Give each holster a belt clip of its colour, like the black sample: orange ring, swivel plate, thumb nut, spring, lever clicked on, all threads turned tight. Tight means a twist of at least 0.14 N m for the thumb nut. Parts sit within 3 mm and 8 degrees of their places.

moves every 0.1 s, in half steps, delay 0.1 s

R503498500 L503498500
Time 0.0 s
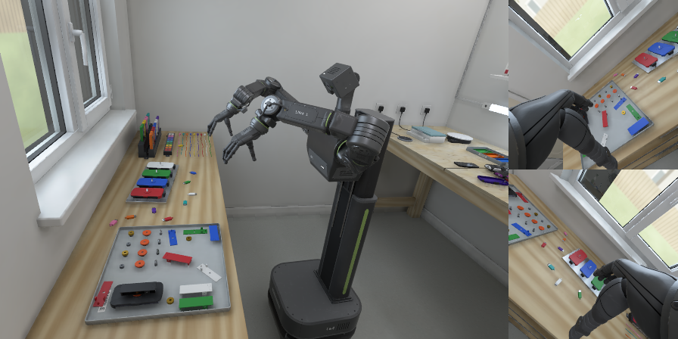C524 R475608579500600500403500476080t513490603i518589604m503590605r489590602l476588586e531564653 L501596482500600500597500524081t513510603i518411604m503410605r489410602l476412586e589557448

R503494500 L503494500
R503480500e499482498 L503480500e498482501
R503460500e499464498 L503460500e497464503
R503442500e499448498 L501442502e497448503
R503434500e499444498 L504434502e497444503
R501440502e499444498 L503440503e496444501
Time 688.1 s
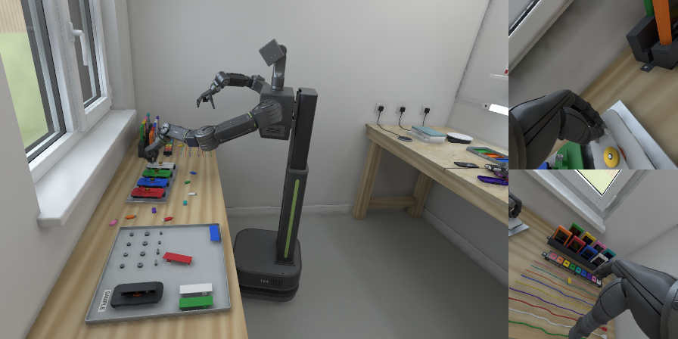C524 R437610715500600500400500508080t513489603i520590604m505589605r492534555l482533550e515575765 L381667620500600500599500513002t513469604i520456605m505455606r492465550l482466546e461612573

L504500499t500498500m500501500
Lt500501500i500499500m500499500
hold
Lt500502499i500498500m500498499
Lt500503500i500497500
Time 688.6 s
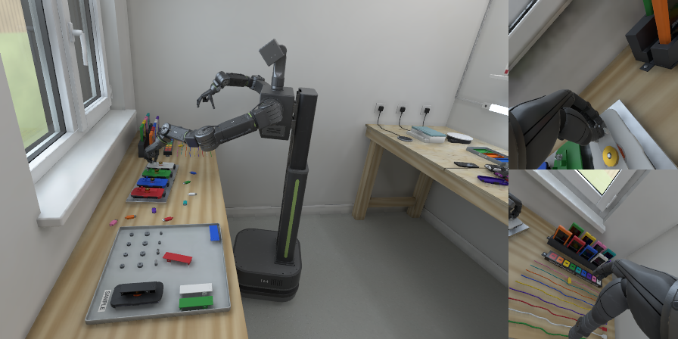C524 R437610715500600500400500508080t513489603i520590604m505589605r492534555l482533550e515575765 L381667620500600500599500513004t513471605i520455605m505453606r492465550l482466546e461613573

Lt500505500i500493500m500494500
Lt500505500i500492500m500493500r500500502l500500501
Lt500503500i500493500l500501502
Ll500501502
Lr500500502l500501502
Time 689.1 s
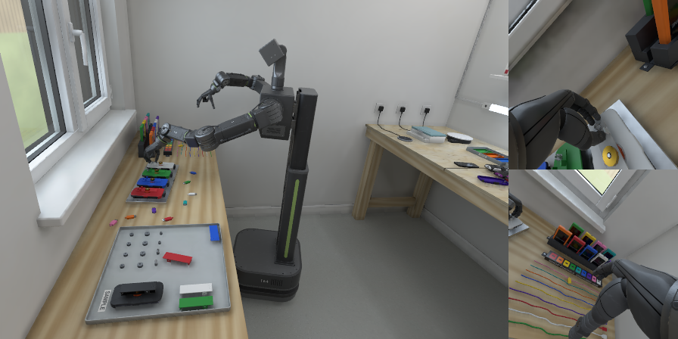C524 R437610715500600500400500508080t513489603i520590604m505589605r492534555l482533550e515575765 L381667620500600500599500513018t513476604i520446605m505446605r492465552l482467547e461613573

hold
Ll500500502
Lr500501501
hold
hold
Lr500501501
hold
L502500496
L503500495
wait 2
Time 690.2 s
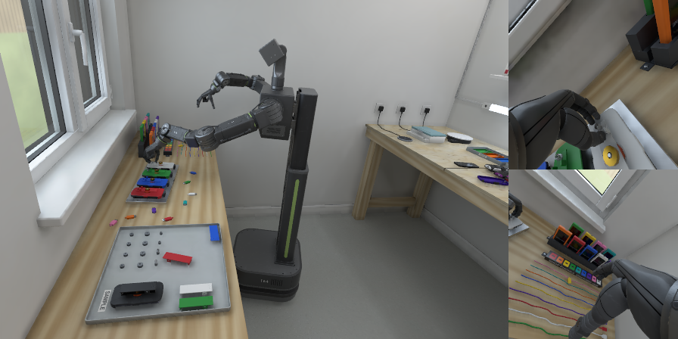C524 R437610715500600500400500508080t513489603i520590604m505589605r492534555l482533550e515575765 L381667619500600500599500513019t513477605i520445605m505445605r492466555l482467550e461613573

hold
L502486499
L502472499t500501500i500498500m500498500
L502452499e494476490
L503440497i500499500e491468487
L503450497e494474490
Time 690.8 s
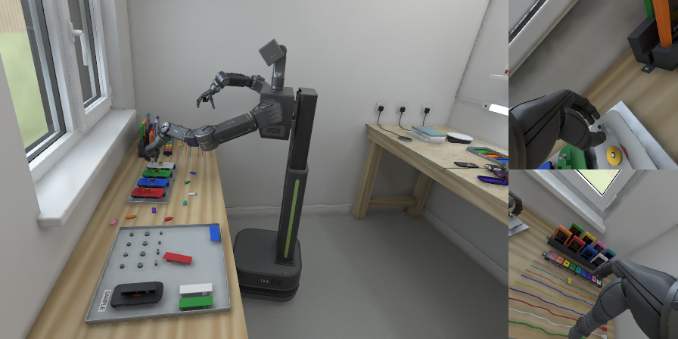C524 R437610715500600500400500508080t513489603i520590604m505589605r492534555l482533550e515576765 L381664619500600500599500513021t513477605i520444605m505444605r492466555l482467550e461611571

hold
hold
hold
hold
B500501501
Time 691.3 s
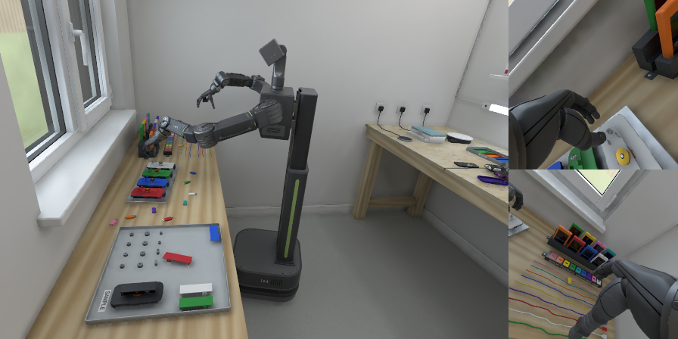C524 R437610715500600500400500508080t513489603i520590604m505589605r492534555l482533550e515575765 L381658619500600500599500513022t513477605i520443605m505443605r492466555l482467550e460608570

B501507510
B503519527
B504532546
B505541558
L500502487 B505543562
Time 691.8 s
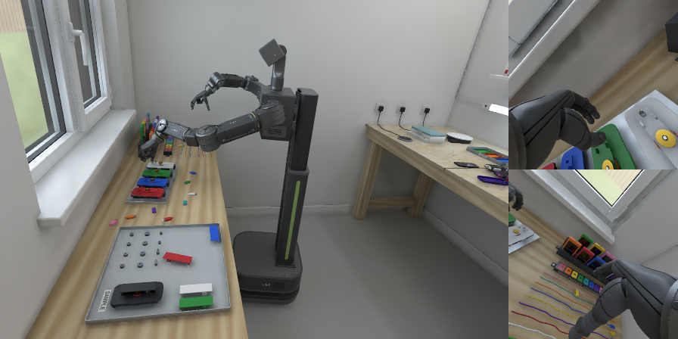C524 R429610696500600500400500499080t513489603i520590604m505589605r492534555l482533550e505575755 L382657595500600499598500522022t513477605i520443605m505443605r492466555l482467550e464608557

L503498497501502502500 B505540557
L505494509 B504531545
B503519528
hold
hold
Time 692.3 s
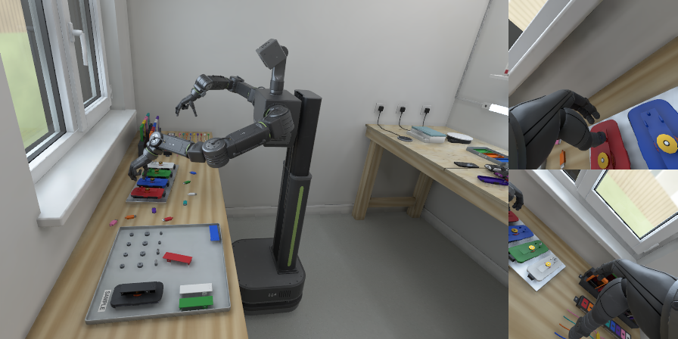C524 R419610657500600501402500483080t513489603i520590604m505589605r492534555l482533550e482575728 L388658551500600501593500536022t513477605i520443605m505443605r492466555l482467550e477608524

hold
hold
hold
hold
hold
